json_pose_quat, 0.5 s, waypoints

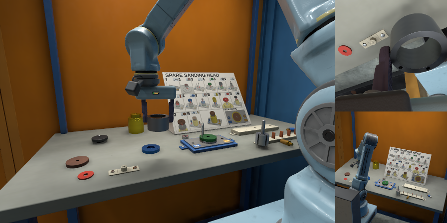R 421 172 127, 0 1 -100, -30 -95 -1, 59. Camera -29 265 229, 93 -31 -18, -32 -95 -1
{"arm": {"position": [0.421, 0.172, 0.127], "rotation": [0.003, -0.988, 0.153, -0.001], "gripper": 0.059}}

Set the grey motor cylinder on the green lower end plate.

{"arm": {"position": [0.460, 0.062, 0.154], "rotation": [0.001, -0.864, 0.503, -0.002], "gripper": 0.049}}
